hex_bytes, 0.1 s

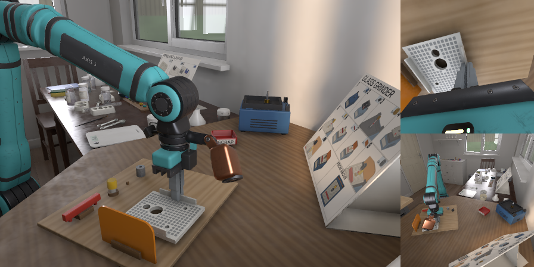R -55 373 581, 0 100 0, 48 0 88, 3. Base. Camera 414, 0 36 93, 100 0 0

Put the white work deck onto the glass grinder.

8018097898008087F7FFF800800800
